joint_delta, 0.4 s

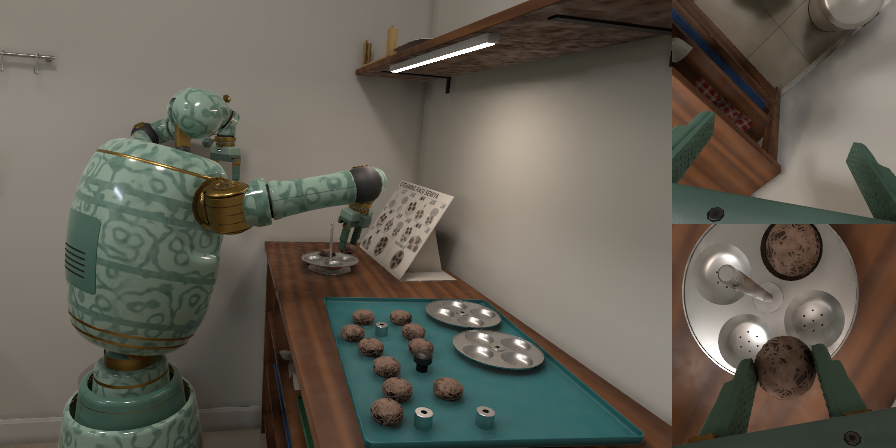R joints 120 34 -106 80 -91 89 -79, 612 -161 93, -2 26 -97, 100 8 0, 46. L joints 144 57 -99 114 164 -128 104, 445 262 241, 0 0 -100, 0 100 0, 110. Torso joints 182. Base. Camera -511 -1144 450, 72 67 -19, 69 -72 6

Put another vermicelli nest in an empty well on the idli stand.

R469429501408501494486497 L501500500500500500501500 B500500500
